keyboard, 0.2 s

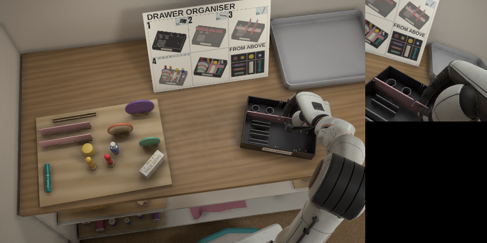R 349 1338 611, -23 97 9, 12 -6 99, 0, tips 22 58 175, 29 78 177, 6 77 175, -14 57 94, -31 56 85. Base. Camera 1391, 0 91 41, 100 1 0

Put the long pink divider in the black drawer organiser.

> f5 w1
